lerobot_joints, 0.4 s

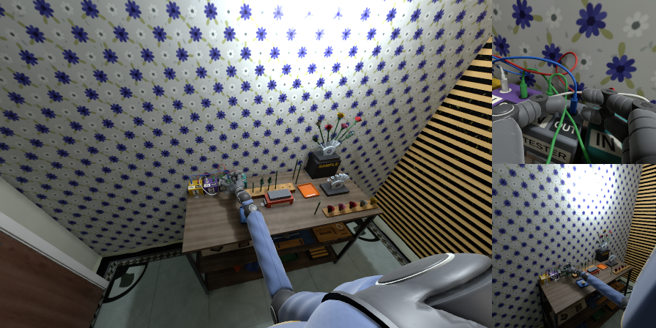R joints 10 -2 5 86 -10 -15 84, 987 -213 103, 98 11 -15, 12 -99 7, 21, tips 0 -23 159, 15 20 160, -15 21 160. Torso joints 932. Base. Head -20 38. Camera 136 -33 900, 74 -27 -62, -34 -94 0
{"j1.pos": 10.3, "j2.pos": -2.2, "j3.pos": 4.9, "j4.pos": 85.6, "j5.pos": -10.4, "j6.pos": -14.8, "j7.pos": 83.7, "grip.pos": 14, "thumb_x.pos": 0.0, "thumb_y.pos": -23.1, "thumb_z.pos": 158.7, "index_x.pos": 15.2, "index_y.pos": 19.8, "index_z.pos": 160.3, "middle_x.pos": -15.2, "middle_y.pos": 21.2, "middle_z.pos": 160.2, "t1.pos": 932.3, "forward.pos": 0.0, "left.pos": 0.0, "turn_left.pos": 0.0, "pan.pos": -20.1, "tilt.pos": 38.2}

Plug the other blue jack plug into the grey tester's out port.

{"j1.pos": 10.2, "j2.pos": 7.7, "j3.pos": 4.2, "j4.pos": 96.2, "j5.pos": -34.4, "j6.pos": -34.8, "j7.pos": 99.2, "grip.pos": 25, "thumb_x.pos": 0.0, "thumb_y.pos": -34.4, "thumb_z.pos": 158.7, "index_x.pos": 15.2, "index_y.pos": 32.3, "index_z.pos": 160.2, "middle_x.pos": -15.2, "middle_y.pos": 32.7, "middle_z.pos": 160.0, "t1.pos": 932.7, "forward.pos": 0.1, "left.pos": 0.0, "turn_left.pos": 0.0, "pan.pos": -20.1, "tilt.pos": 38.2}
